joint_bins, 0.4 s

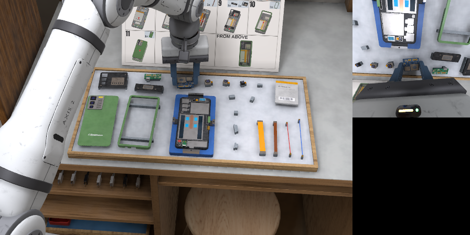R joints 15 51 79 0 50 -29, 680 -167 35, 0 0 -100, -25 97 0, 42. Torso joints 535. Base. Camera -281 -346 912, 68 14 -72, 19 -98 -1

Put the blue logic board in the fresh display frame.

128 126 128 128 129 128 75 128 128 128 128
